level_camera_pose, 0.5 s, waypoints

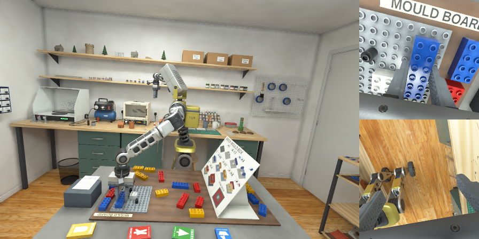R -243 97 1687, 0 100 0, 2 0 100, 110. L -236 524 690, -1 100 -1, -100 -1 -4, 30. Base. Camera 1379, 1 18 98, 100 -7 0
R439524672500600500502500600110 L441631423499600499400499496030 B500500500

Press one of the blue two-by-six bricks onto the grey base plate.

R439524671500600500502500600110 L441631423500600500400500496045
